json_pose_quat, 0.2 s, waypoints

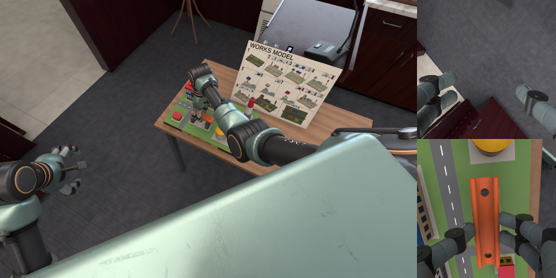R 590 -190 110, -1 0 -100, -61 79 1, 23, tips 0 -20 145, 12 20 146, -12 20 146. L 427 267 305, 46 0 -89, -88 16 -45, 66, tips 0 42 145, 12 -41 147, -12 -41 147. Base. Camera 113 -23 830, 43 -18 -89, -38 -92 0
{"right": {"position": [0.590, -0.190, 0.110], "rotation": [0.007, 0.322, -0.947, -0.001], "gripper": 0.023, "thumb": [0.000, -0.020, 0.145], "index": [0.012, 0.020, 0.146], "middle": [-0.012, 0.020, 0.146]}, "left": {"position": [0.427, 0.267, 0.305], "rotation": [0.179, -0.630, 0.741, -0.151], "gripper": 0.066, "thumb": [0.000, 0.042, 0.145], "index": [0.012, -0.041, 0.147], "middle": [-0.012, -0.041, 0.147]}, "base": [0.000, 0.000, 0.000]}

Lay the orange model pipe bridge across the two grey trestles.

{"right": {"position": [0.597, -0.181, 0.105], "rotation": [0.002, 0.339, -0.941, 0.000], "gripper": 0.008, "thumb": [0.000, -0.008, 0.141], "index": [0.012, 0.011, 0.143], "middle": [-0.012, 0.010, 0.143]}, "left": {"position": [0.426, 0.266, 0.305], "thumb": [0.000, 0.043, 0.145], "index": [0.012, -0.042, 0.147], "middle": [-0.012, -0.040, 0.147]}}
